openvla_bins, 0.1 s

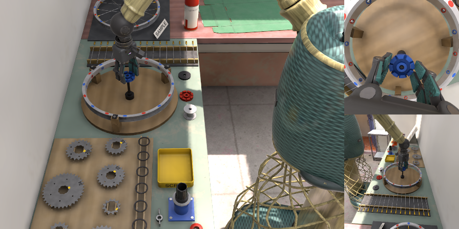R -182 -164 1538, -1 70 72, -70 51 -50, 57. Base. Camera 1130, 0 -70 -72

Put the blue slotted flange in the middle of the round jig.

128 130 130 128 128 128 118 128 128 128
